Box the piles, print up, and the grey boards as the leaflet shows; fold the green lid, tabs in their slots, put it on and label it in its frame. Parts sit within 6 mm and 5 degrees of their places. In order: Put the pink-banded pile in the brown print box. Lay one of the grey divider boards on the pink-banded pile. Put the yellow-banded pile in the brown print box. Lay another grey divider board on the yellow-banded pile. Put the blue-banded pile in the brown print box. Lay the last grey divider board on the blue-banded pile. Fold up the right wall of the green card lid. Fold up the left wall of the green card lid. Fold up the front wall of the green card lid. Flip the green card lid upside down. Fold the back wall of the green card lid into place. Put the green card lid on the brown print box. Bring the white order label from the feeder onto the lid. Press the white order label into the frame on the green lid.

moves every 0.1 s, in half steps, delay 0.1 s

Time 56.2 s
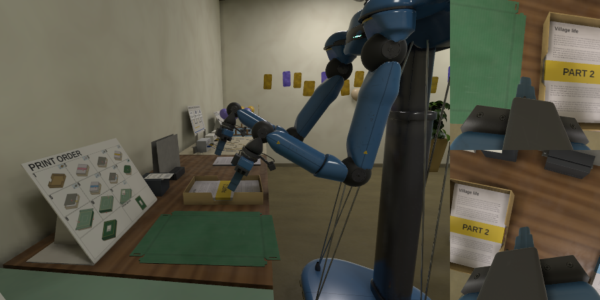C511 R487562556463592486465500594000e580543556 L504577464453588509519500598000e604559446

R454430566494444500500 L558494436500520500500
R454432564492446504500 L556494438502518502500
R458436560490450508500 L554494442502518502500
R462442553490456510500 L550494446500518504500
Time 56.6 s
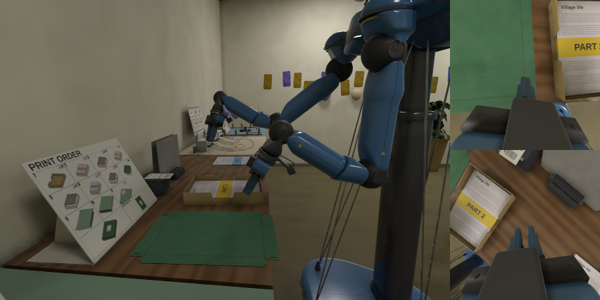C511 R478547571474591468430505571015e564525570 L517575449454587517533499594000e615560444

R471456541492466510500 L540494455498514504500
R481470529494476508500 L529496467500510504500
R491484514496488506500 L515498483500506502500
hold
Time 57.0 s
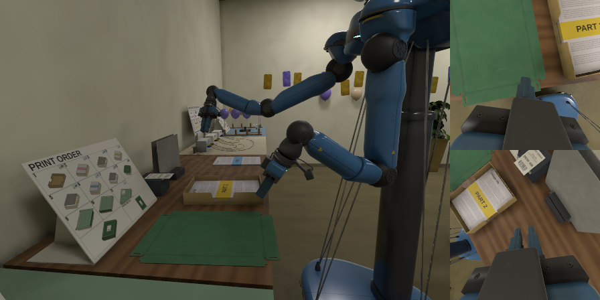C511 R471537580478587456413503549015e556509579 L526574440454586523544500590000e622560445

L500500498
hold
hold
hold
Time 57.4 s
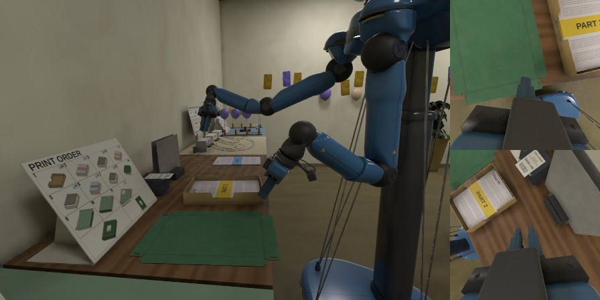C511 R471537581478586455412502548015e556508580 L526574439454586523545500590000e622559445

B501498502
B504490508
B509479516
B515468523
B519459530
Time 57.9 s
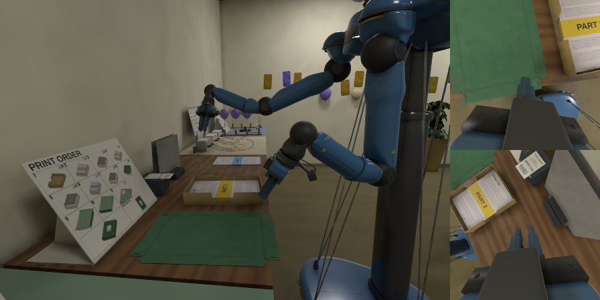C511 R468536580479587455411502546015e552508582 L527574440453586522542500591000e622559449

B522451536
B525446540
B527444542
B528443544
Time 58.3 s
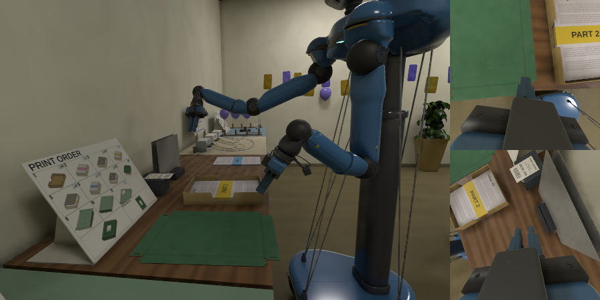C511 R452537584484586452407502536015e537508594 L526574450451586517532500595000e620559469

B527443543
B526446541
B523452537
B519459531
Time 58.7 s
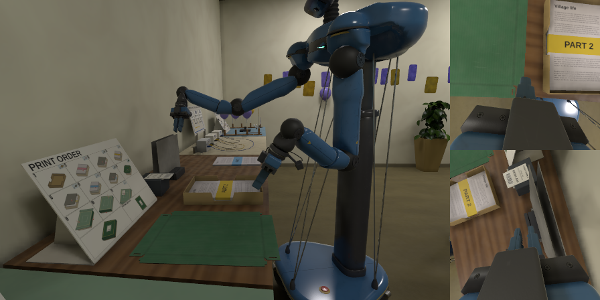C511 R433537584490586450403502524015e516508605 L524574461450586510520500598000e615559492

B514468524
B510478517
B505489509
hold
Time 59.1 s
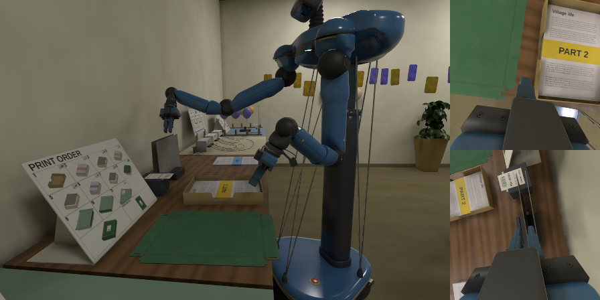C511 R422537583494586450401503516015e503508610 L522574468449586506512500599000e610559505

hold
hold
hold
hold
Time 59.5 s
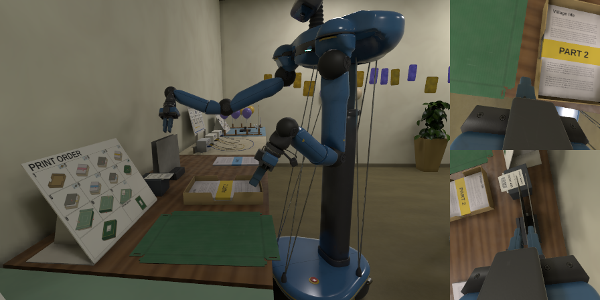C511 R422536582494586450401502515015e502508610 L522574467449586506512500599000e610559506

hold
hold
hold
hold
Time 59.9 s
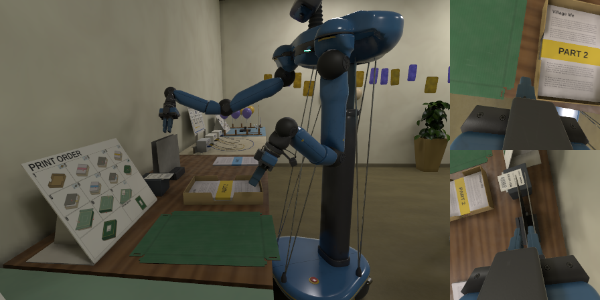C511 R422537583494586450401502516015e502508610 L522574468449586506512500599000e610559506

hold
hold
hold
hold
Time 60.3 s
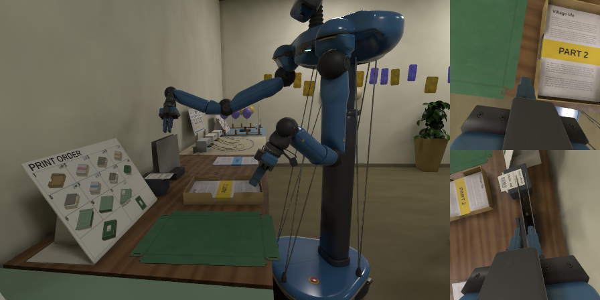C511 R422537583494586450401502515015e502508610 L522574468449586506512500599000e610559506

R502516498
R502532498
R502536498
R500532498
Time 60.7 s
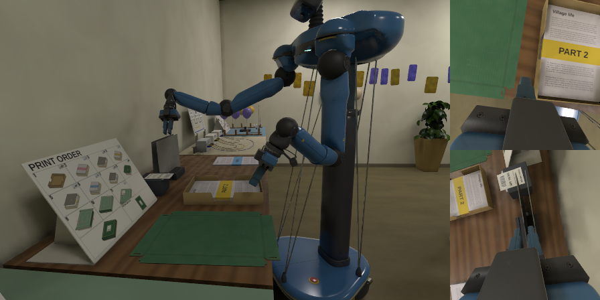C511 R422540582494586450401502516015e503509610 L522574468449586506512500599000e610559506

R500530498
R502524500
R502514500
R500504500500500500485
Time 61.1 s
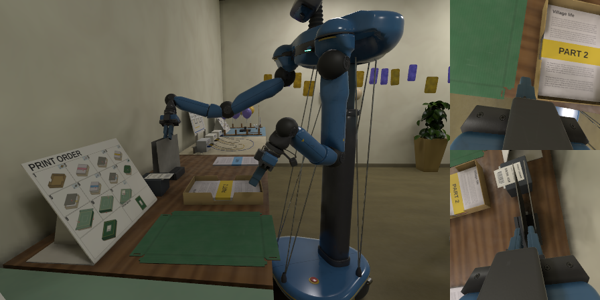C511 R422547582494586450401502515015e504512610 L522574468449586506512500599000e610559506

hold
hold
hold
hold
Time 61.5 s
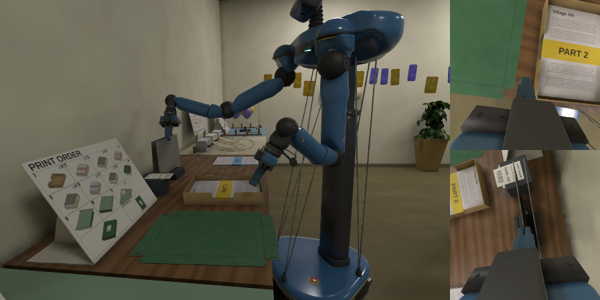C511 R422547582494586450401502515001e504512610 L522574468449586506512500599000e610559506

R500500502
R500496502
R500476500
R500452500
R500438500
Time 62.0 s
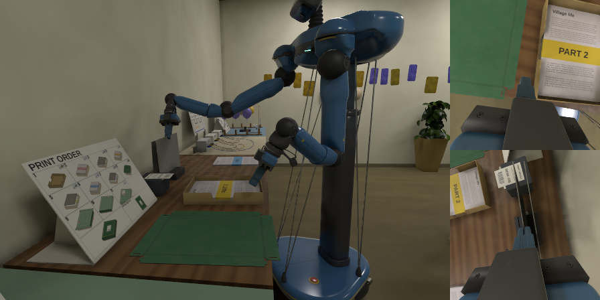C511 R422544582494586450401503515002e504511610 L522574468449586506512500599000e610559506

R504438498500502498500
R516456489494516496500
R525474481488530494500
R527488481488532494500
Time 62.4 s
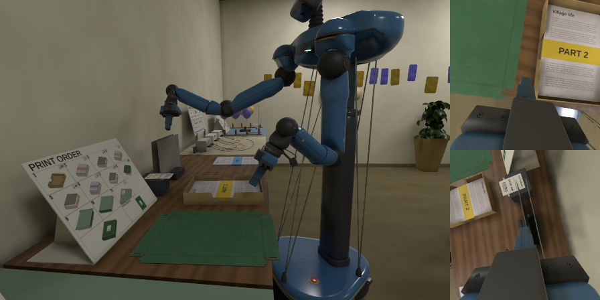C511 R424533581491585448403505524000e503510610 L522574468449586506512500599000e610559506

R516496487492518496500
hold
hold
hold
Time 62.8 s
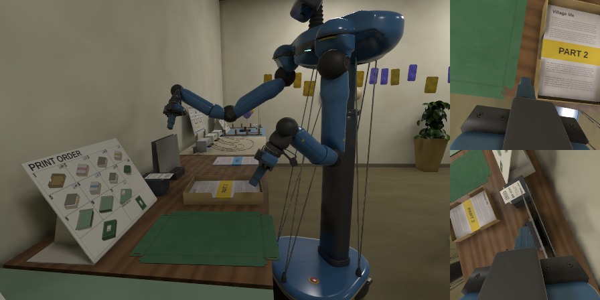C511 R427532578487583445406508535000e507517609 L522574468449586506512500599000e610559506

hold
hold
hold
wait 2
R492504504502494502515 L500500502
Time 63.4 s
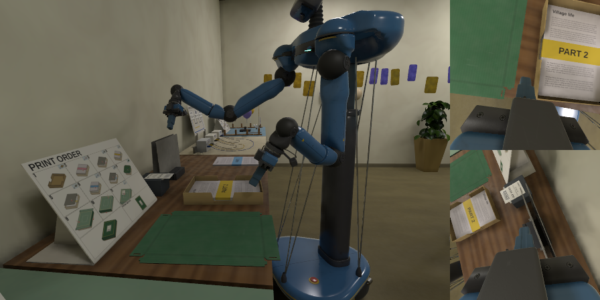C511 R427532578487583445406508534000e507517609 L522574468449586506512500599000e610559506

R486510510506486502500
R481516517508482502500 L500500504
R477518519508478502500 L500500504
R481516517506480502500 L500500504
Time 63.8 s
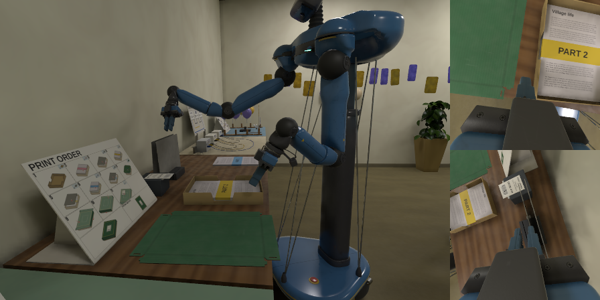C511 R423535581492585448403506524015e504512610 L522574468449586506512500599000e610559506

R486510512506486502500
R494504506 L502500502
R498500500502498500500
R500500500
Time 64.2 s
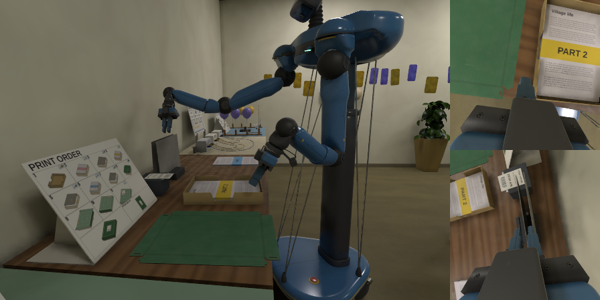C511 R421537583496586450401505515015e501505611 L522574469449586506512500599000e611559506

hold
R502502500
R502516500
R502530500
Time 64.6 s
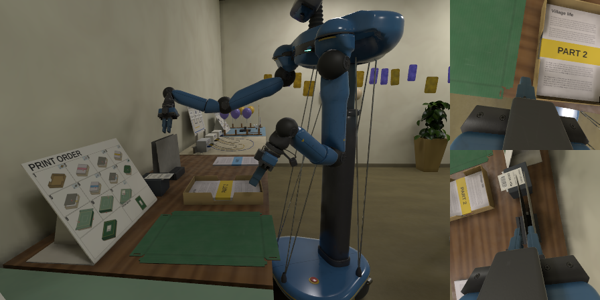C511 R421537583496587450401505515015e501505610 L522574469449586506512500599000e611559507

R502532502
R502530502
R502530500
R502526500
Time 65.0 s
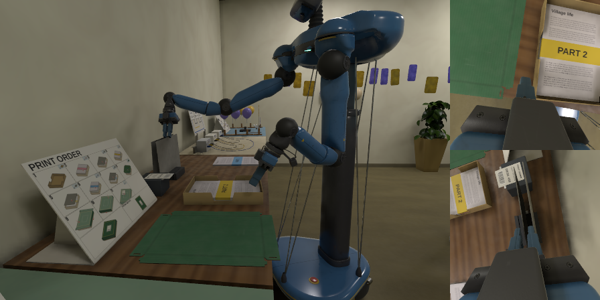C511 R421545583497587450401505515015e502508611 L522574469449586506512500599000e611559507

R502514500
R500504500500500500485
hold
hold
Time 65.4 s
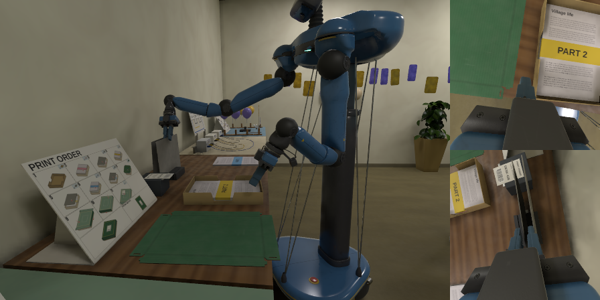C511 R421548583497587450401505515015e502509611 L522574469449586506512500599000e611559507

hold
hold
hold
R500498500
hold
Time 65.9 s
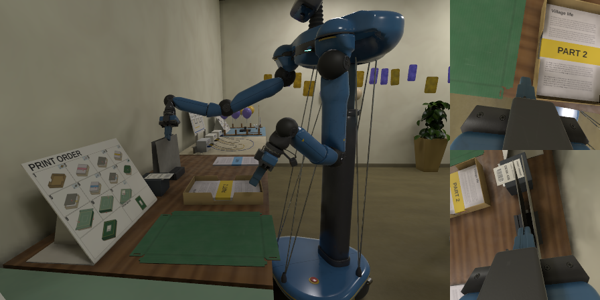C511 R422548583497587450401505515001e502509610 L522574469449586506512500599000e611559507

R500494500
R500474500
R500450500
R502436500
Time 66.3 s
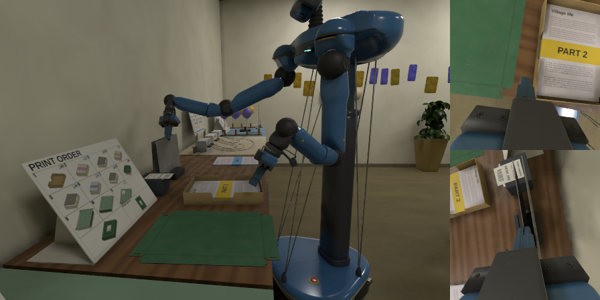C511 R421546583497587450401505515001e502509610 L522575469449586506512500599000e611559506

R504438498498504500500
R514456490494516498500
R525476481490530494500
R535488475486542493500
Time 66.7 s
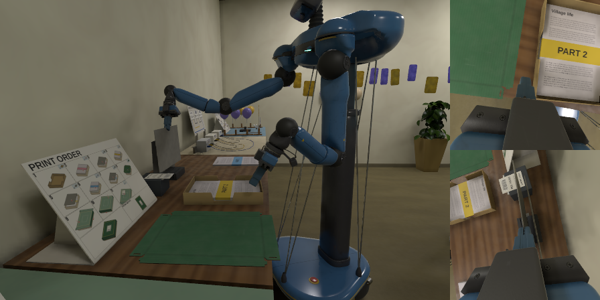C511 R423533582494586449402505521001e502508610 L522574469449586506512500599000e611559507

R541490471482548493500
R547492468480548491500
R551492464478548489500
R557494460476548489500
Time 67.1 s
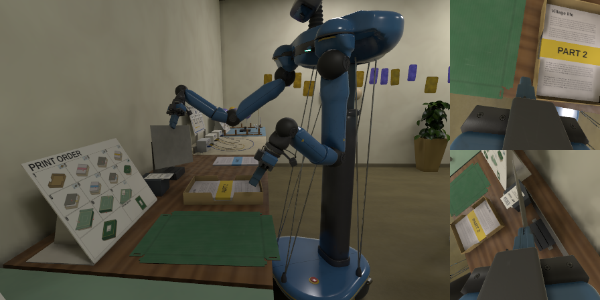C511 R431531576480579443416515551001e512525609 L522574469449586506512500599000e611559506

R564496456474544489500
R572502451470542487500
R578506447467540485500
R584514445465538483500
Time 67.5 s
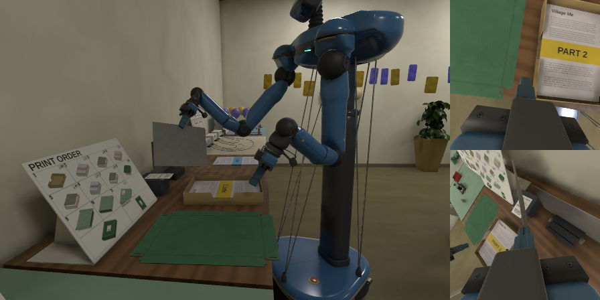C511 R445530566465570438440534572001e528540606 L522574469449586506512500599000e611559506

R588524445463534483500
R586534445463530483500
R584540445465528481500
R582548447465524483500
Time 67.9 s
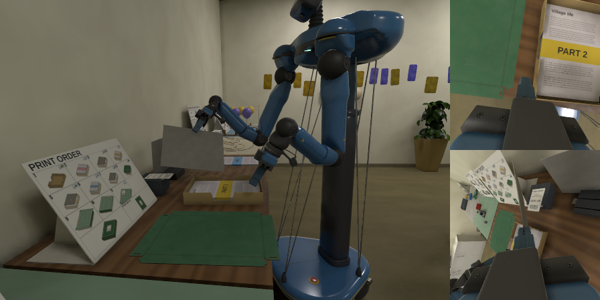C511 R464536554454557432466560572001e551553603 L522574469449586506512500599000e611559506

R582554449465522483500
R580558451467518483500
R576560453469516485500
R574562455469514485500
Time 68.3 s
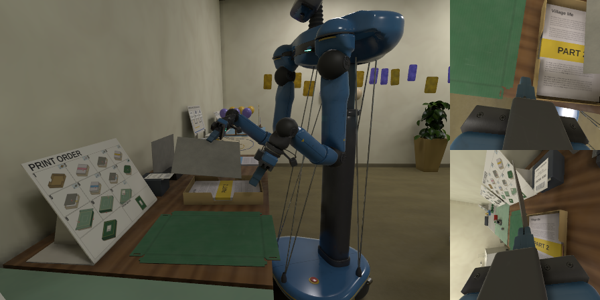C511 R481547542448545427486580559001e579559606 L522574469449586506512500599000e611559506

R571562457471512485500
R557552466476510489500
R541538475482508493500
R522520487
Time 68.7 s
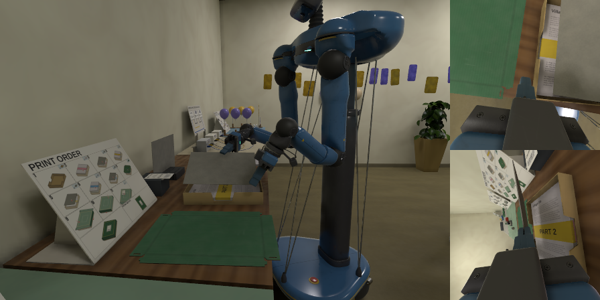C511 R496560533444534424500591541001e597559615 L522574469449586506512500599000e611559506

R506506496498500498500
hold
hold
R498512492498498500500
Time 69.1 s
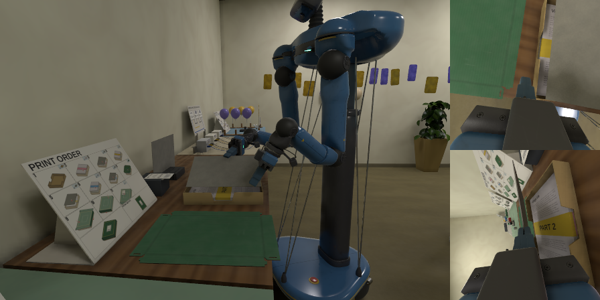C511 R499563531444533424503593538001e599558617 L522574469449586506512500599000e611559507

R497528484
R499534482
R499532484
R500528488
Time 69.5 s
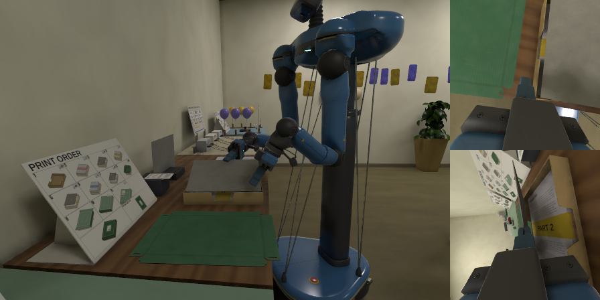C511 R498568528444532423503593537001e597558617 L522574469449586506512500599000e611559507

R500524492
R502514496
R500502498500500502513
R500500500
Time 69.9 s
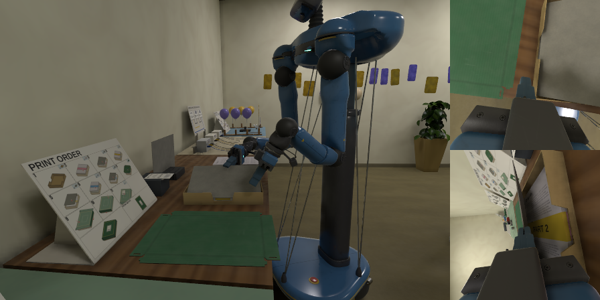C511 R498573526444532423503593537001e597558617 L522574469449586506512500599000e611559507

hold
hold
hold
hold
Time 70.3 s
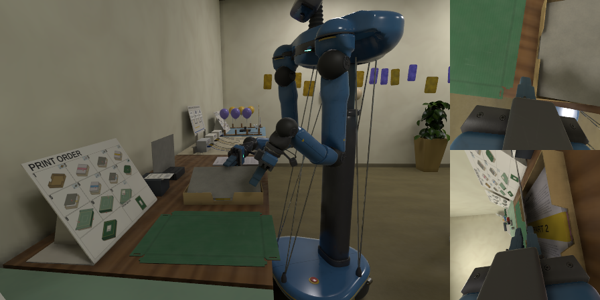C511 R498573526444532423502593537014e597558617 L522574469449586506512500599000e611559507

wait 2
R500502500500500500522
R500518502506500498500
R500534506514500498500
R500542508518500499500
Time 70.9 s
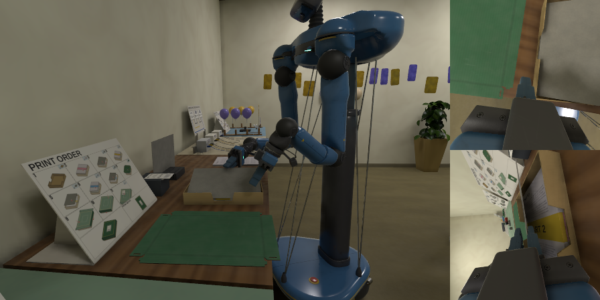C511 R498576527444535425503592540018e596558617 L522574469449586506512500599000e611559507

R500540512516500499500
R503528522510500498500
R503514534506500500500
R503504538
